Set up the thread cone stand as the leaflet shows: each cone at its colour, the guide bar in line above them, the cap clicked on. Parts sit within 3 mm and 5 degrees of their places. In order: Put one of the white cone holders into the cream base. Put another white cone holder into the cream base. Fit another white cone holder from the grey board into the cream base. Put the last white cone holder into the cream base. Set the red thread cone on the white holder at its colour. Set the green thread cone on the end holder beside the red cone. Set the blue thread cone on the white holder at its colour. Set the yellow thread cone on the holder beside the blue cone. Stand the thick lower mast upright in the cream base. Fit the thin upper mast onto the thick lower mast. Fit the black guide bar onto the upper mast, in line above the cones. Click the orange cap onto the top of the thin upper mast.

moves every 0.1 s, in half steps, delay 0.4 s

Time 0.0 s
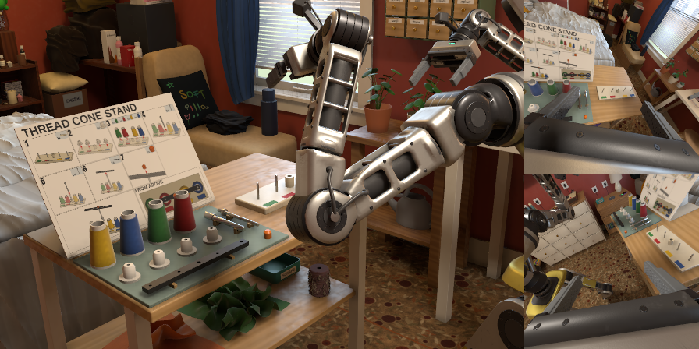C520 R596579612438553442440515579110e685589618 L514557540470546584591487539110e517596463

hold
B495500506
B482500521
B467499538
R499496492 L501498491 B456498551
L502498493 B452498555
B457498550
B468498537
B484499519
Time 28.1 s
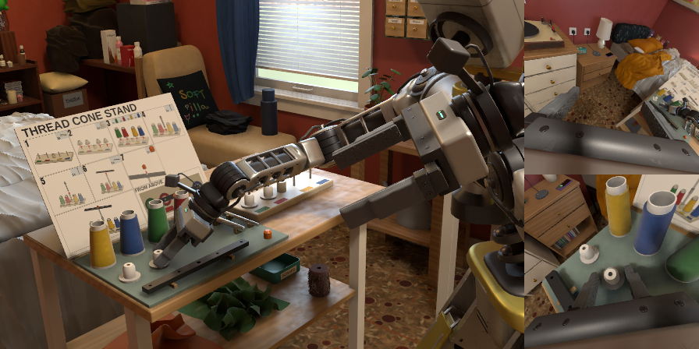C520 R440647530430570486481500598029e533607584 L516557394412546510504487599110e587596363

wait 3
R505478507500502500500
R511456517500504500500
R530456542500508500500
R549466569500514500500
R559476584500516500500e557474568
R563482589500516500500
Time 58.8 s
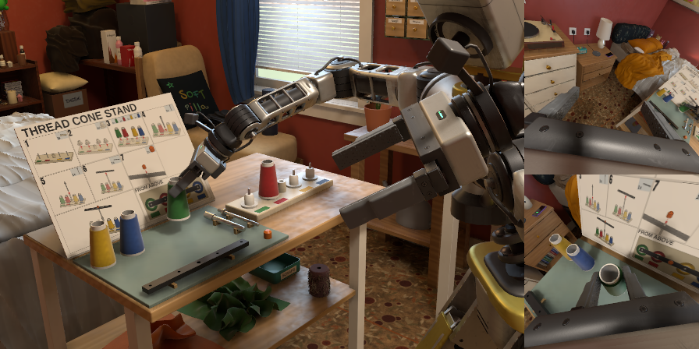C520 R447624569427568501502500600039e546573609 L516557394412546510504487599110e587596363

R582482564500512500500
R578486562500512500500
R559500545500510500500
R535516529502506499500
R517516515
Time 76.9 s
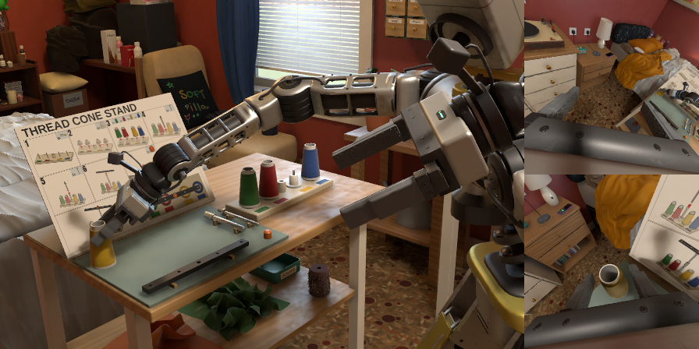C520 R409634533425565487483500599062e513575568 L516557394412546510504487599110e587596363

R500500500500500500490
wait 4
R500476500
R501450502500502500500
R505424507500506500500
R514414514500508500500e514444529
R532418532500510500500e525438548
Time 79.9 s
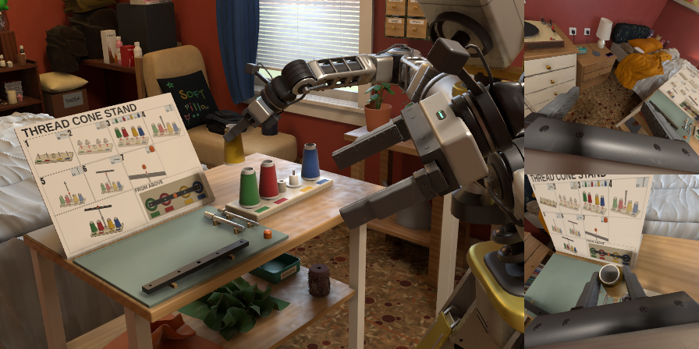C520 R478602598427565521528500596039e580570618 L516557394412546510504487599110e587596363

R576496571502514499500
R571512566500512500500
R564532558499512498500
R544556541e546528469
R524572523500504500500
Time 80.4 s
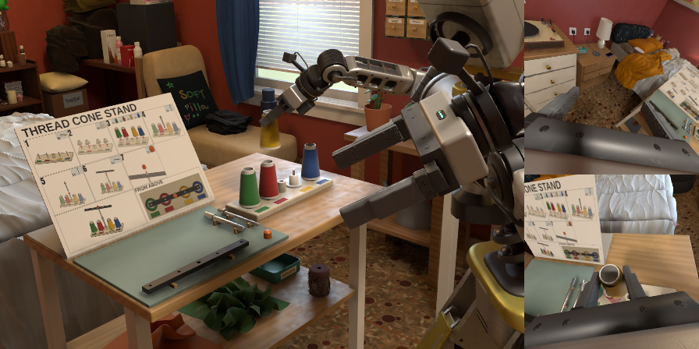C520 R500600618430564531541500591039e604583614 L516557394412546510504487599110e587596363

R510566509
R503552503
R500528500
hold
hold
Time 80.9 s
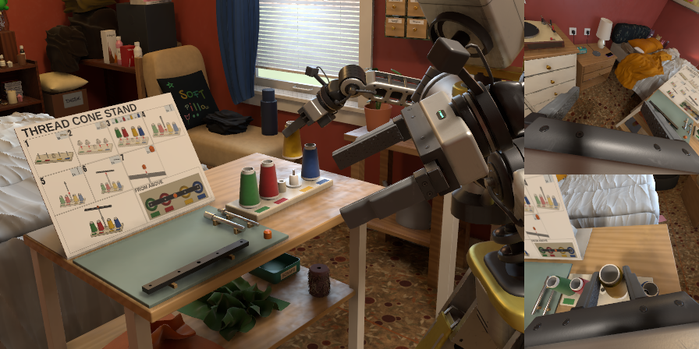C520 R512615630433565536547500588039e620591605 L516557394412546510504487599110e587596363

hold
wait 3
R501506497
R501514497502500499500
R501520497
R500522500
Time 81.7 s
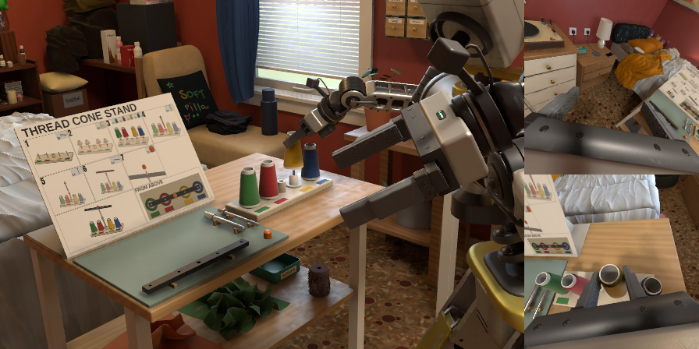C520 R512618630433565536547500588039e620592604 L516557394412546510504487599110e587596363

R500534500
R500542500e498514494
R502536499
R502524499
R500512500
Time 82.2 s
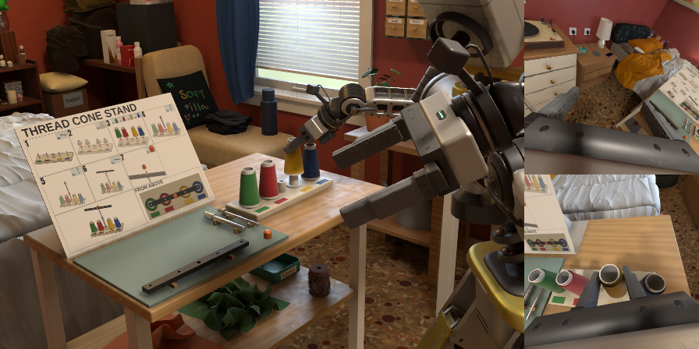C520 R512624629433565537547499588039e621592604 L516557394412546510504487599110e587596363

hold
hold
hold
R500500500499500498515
hold
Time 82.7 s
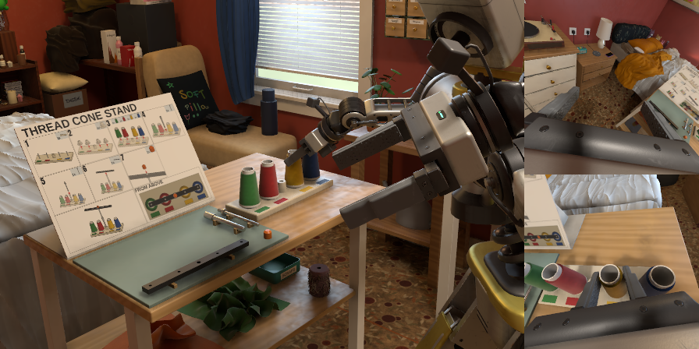C520 R512630629433565537547499588039e621594603 L516557394412546510504487599110e587596363

hold
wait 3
R509478494499502498500
R516454487495502493500
R508442471489504487500
R490444452486504480476
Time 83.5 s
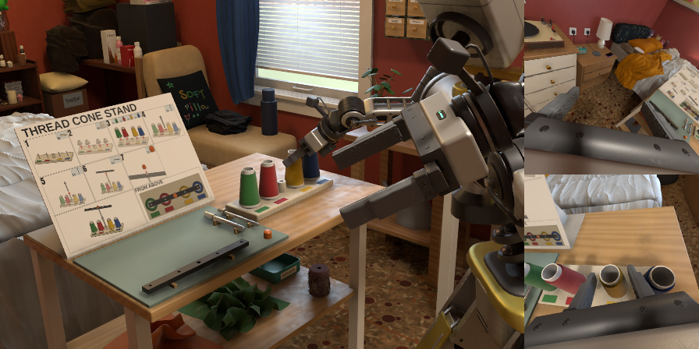C520 R512630629434565536547499588054e621594603 L516557394412546510504487599110e587596363

R464466437481506473500e412462554
R441492427477508470500e375450560
R429502423479508469500
R428504421479508469500
R430504420477508470500
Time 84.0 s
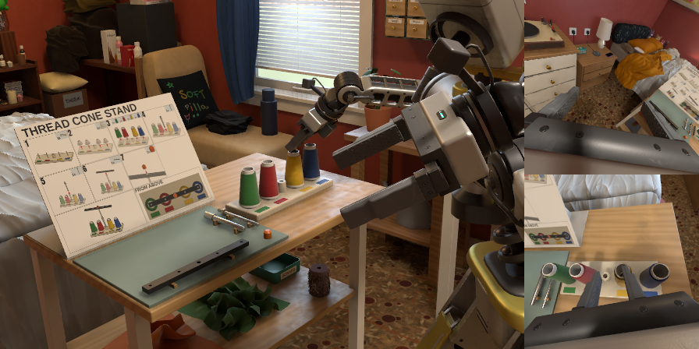C520 R512618621443576532550501587030e617588607 L516557394412546510504487599110e587596363

R430502420477508470500
R430502422478506472500
R430502422478506472500
R433508430477508470500e381454450
R435516440478508472500e389472443
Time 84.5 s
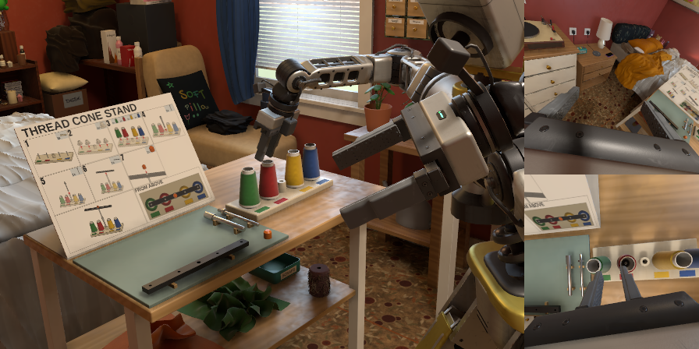C520 R491619598473595516559503581030e572566618 L516557394412546510504487599110e587596363

R437530456478506472500
R445548470478506472500
R455560490482506475500
R464564506483506479500
R471560514484506483500
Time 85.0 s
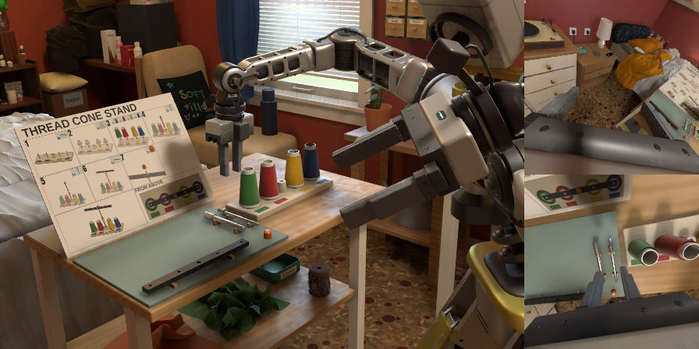C520 R475621581499600498564502576030e546557607 L516557394412546510504487599110e587596363

R478552515488506485500
R486536514494504490500
hold
R499502503
R499500503501500502500
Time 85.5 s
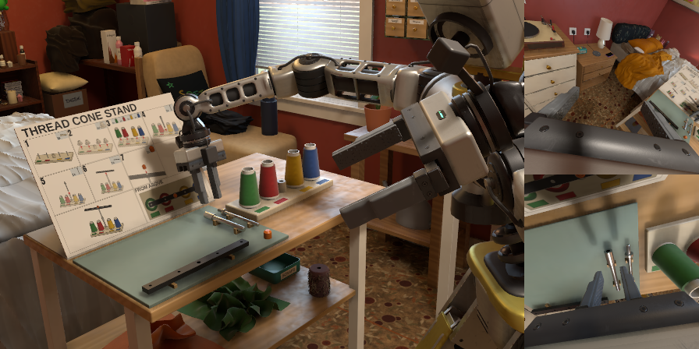C520 R464637580520596480569500573030e525567590 L516557394412546510504487599110e587596363

R499500503
hold
hold
hold
R502516499
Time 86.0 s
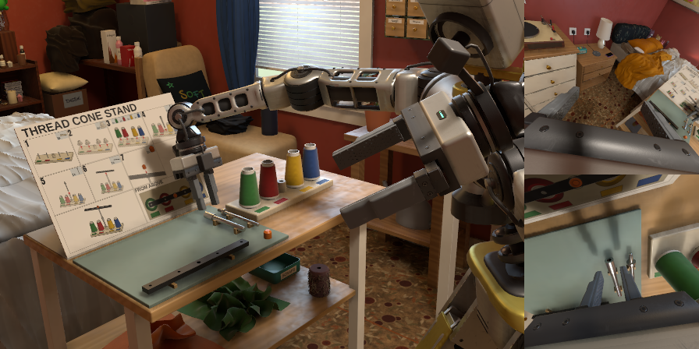C520 R463641581523595478569500572030e520573584 L516557394412546510504487599110e587596363

R503532497
R505536496
R503530497
R502518499
R499506498
hold
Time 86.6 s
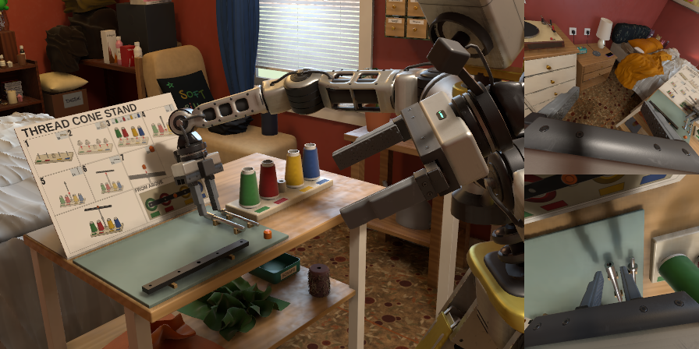C520 R463645581523595478569500572030e520575584 L516557394412546510504487599110e587596363

R500500500500500500470
hold
hold
hold
hold
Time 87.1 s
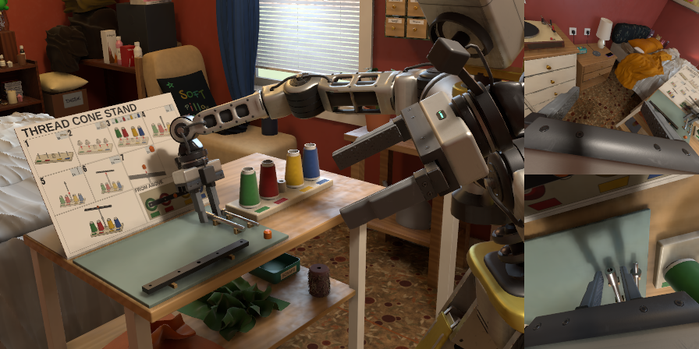C520 R463649581523595478569500572030e520577583 L516557394412546510504487599110e587596363

hold
R500476500501500504500
R498448501505498507500
R497420503506496509500
R499404503506496510500
R503396507508496516500
R508398514513494521500
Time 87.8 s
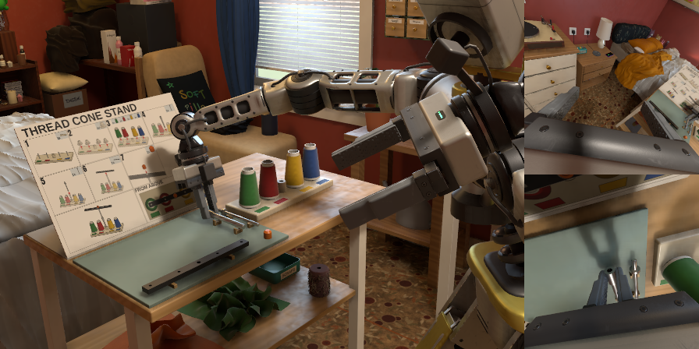C520 R463645581521596479569500572016e521575585 L516557394412546510504487599110e587596363

R517414521515494526500e561448551
R524436529516492528500e573460553
R530454533516492530500
R533464534518492529500
R535472534518490529500
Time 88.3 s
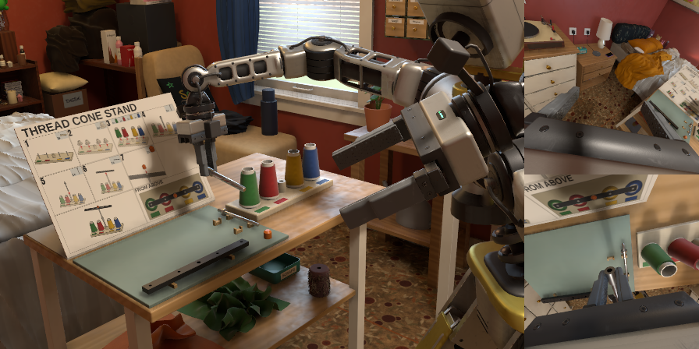C520 R464619583506599490565504575016e531559596 L516557394412546510504487599110e587596363

R536476535519490531500
R536478535519492531500
R535476534518492529500
R535476534518492529500
R536474535519492531500
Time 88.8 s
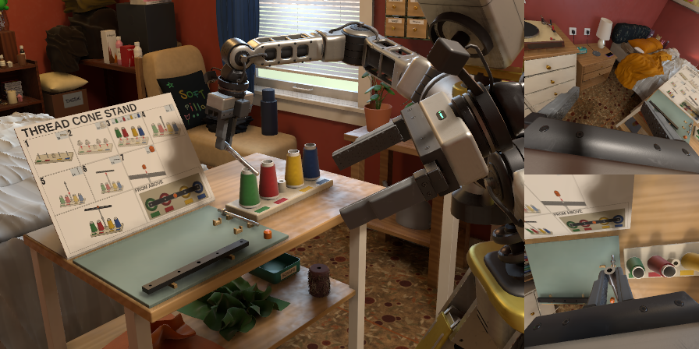C520 R474607594473596508556509582016e557556613 L516557394412546510504487599110e587596363

R537474535517490532500
R537474535516490530500
R537474535518492529500
R537474533519492531500
R537474533519492531500e579568477
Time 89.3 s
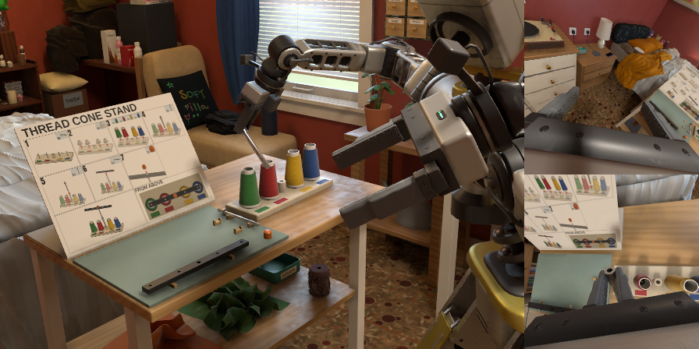C520 R484600603445581520546510588016e580569618 L516557394412546510504487599110e587596363

R537474535519492531500
R537480533519492531500
R539490532518492529500
R535512529516492528500e576560442
R531536524514492525500e569556436
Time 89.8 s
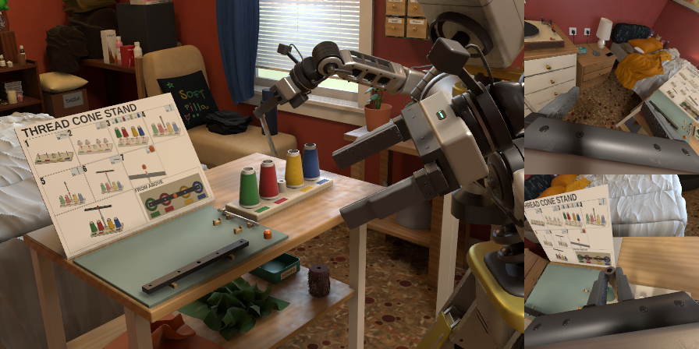C520 R493593612424560527537506593016e598584616 L516557394412546510504487599110e587596363

R521560515509494518500e549544444
R510576509504498509500
R503570503
R502554499
R499530498
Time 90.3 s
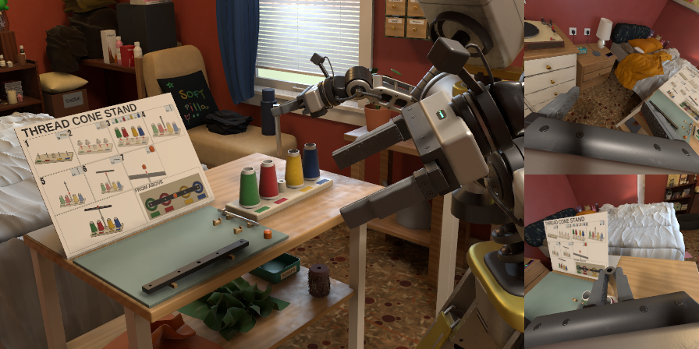C520 R503599620409532527529500596016e622602598 L516557394412546510504487599110e587596363

R499510498
hold
hold
hold
hold
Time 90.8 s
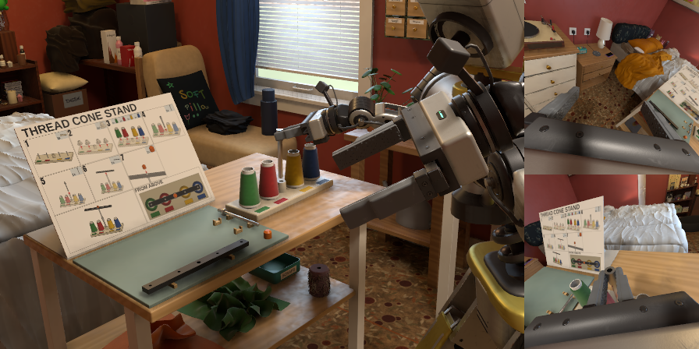C520 R504610620409531528529500596016e624607594 L516557394412546510504487599110e587596363

hold
R500506500
R501514502
R501516502
R500516500
R500524500
R500532500
R500526500
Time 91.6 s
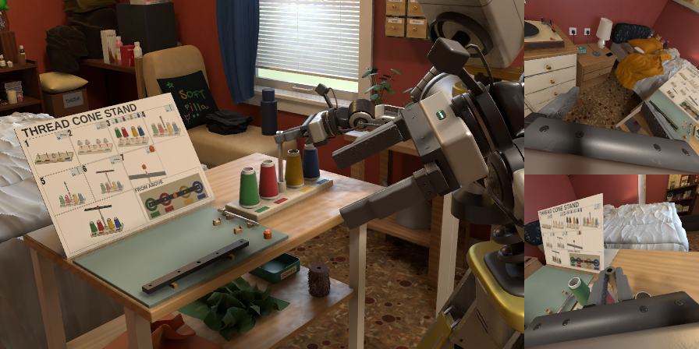C520 R504613620409531527529500596016e624607594 L516557394412546510504487599110e587596363

R500518500
hold
hold
hold
R500500500500500500518
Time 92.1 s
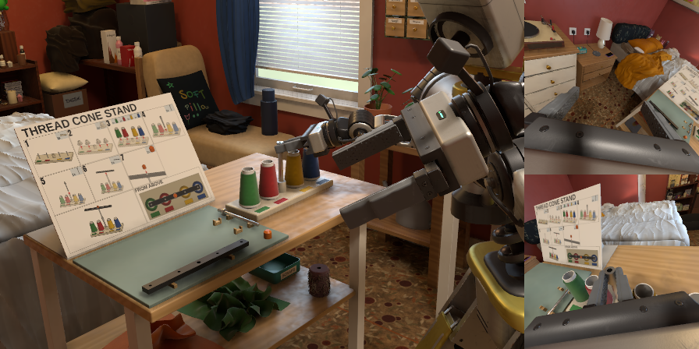C520 R504619620409531528529500596016e624609591 L516557394412546510504487599110e587596363

hold
hold
hold
hold
hold
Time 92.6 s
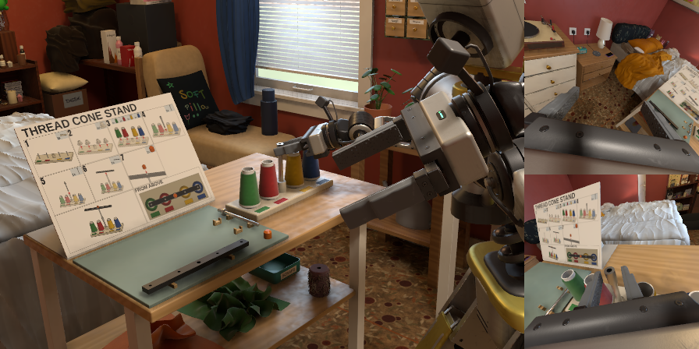C520 R504620620409531528529500596034e624610591 L516557394412546510504487599110e587596363

R523494493498502494500e521478498
R543490483495504487488e537456500
R541496473491508478500e527450513
R525504464486510471500e502450532
R503512460484512470500e472456550
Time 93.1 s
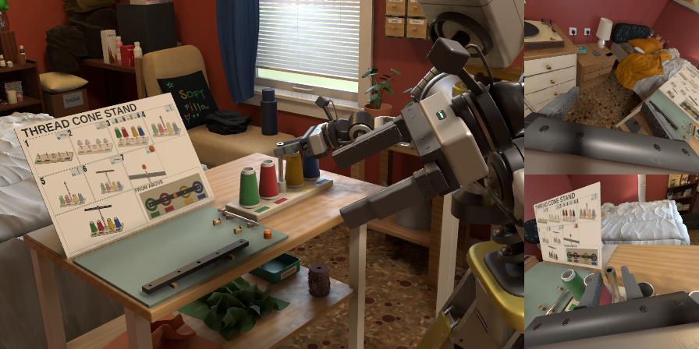C520 R506619619410533528530500596034e626608591 L516557394412546510504487599110e587596363

R488518459485512467500
R482522460485512467500
R479522459485512467500
R481522458485512467500e405446564
R482520460485512467500e401424559
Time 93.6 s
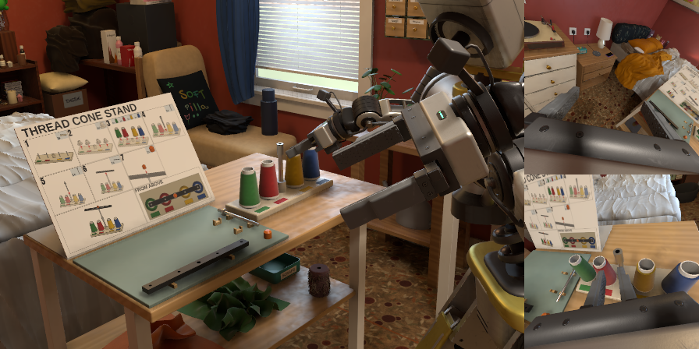C520 R510621610424558530539503592022e623596601 L516557394412546510504487599110e587596363

R482520460485512467500e394416546
R481518458485512467500e390426531
R479520457485512467500
R476520460485512467500
R474520463485512467500
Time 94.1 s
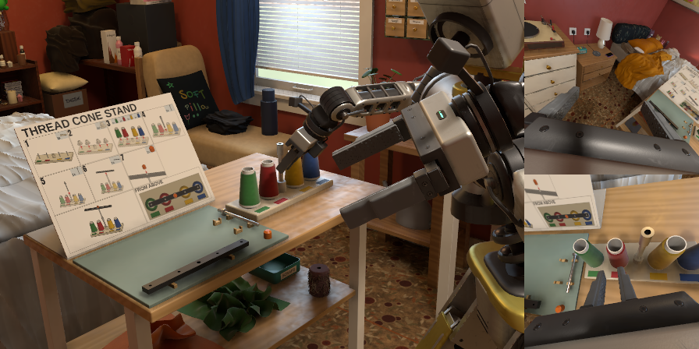C520 R505627599450582528550502586022e597580616 L516557394412546510504487599110e587596363

R473520464483512468500
R470520467483512468500e405474477
R466520468485512467500
R463522472486510469500
R458520476484512470500
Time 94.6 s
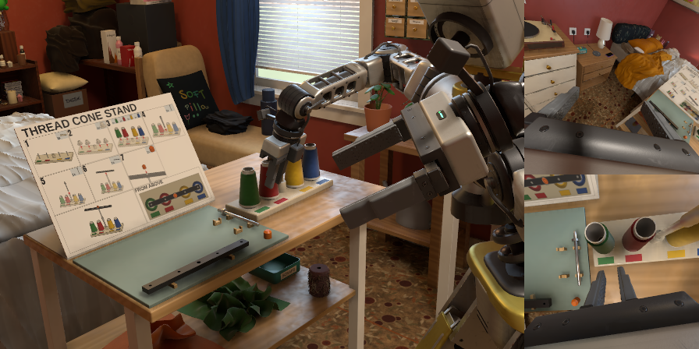C520 R499632589478595520559497580022e573568618 L516557394412546510504487599110e587596363

R453522480484512470500
R448522484486510471500
R455518490489508477500
R465512494492508484500
R482506498496504491500
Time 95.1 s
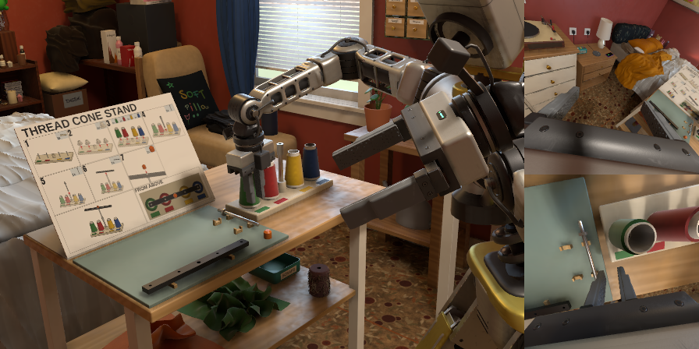C520 R489638581510599505566489574022e548562609 L516557394412546510504487599110e587596363

hold
hold
hold
hold
hold
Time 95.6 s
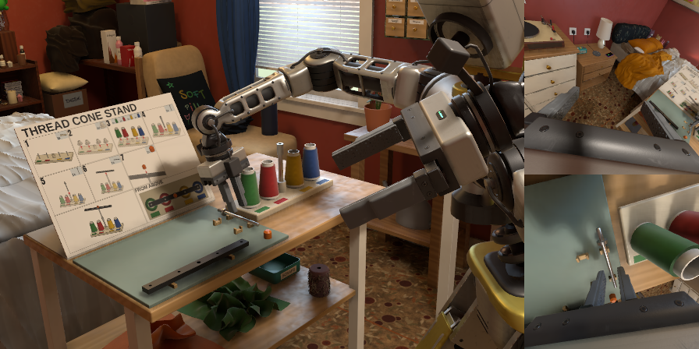C520 R480641578527596497568483571022e532566598 L516557394412546510504487599110e587596363

hold
R502516499
R502530499
R503534501
R504528500
R502516499
hold
